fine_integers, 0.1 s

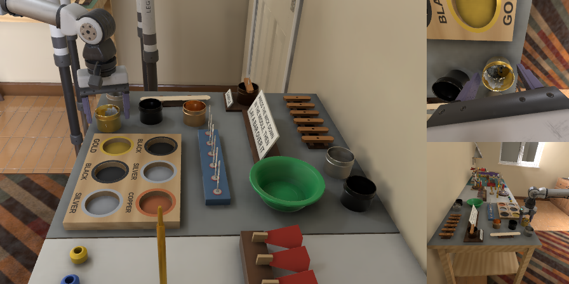R 640 7 33, 0 0 -100, 9 -100 0, 80. Base. Camera 1482 59 529, -79 21 -57, 22 97 5
64007,675,3318,-31363,-1412,45,8000,0,0,0

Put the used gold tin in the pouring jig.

64003,666,3349,-31364,-1422,43,5500,0,0,0
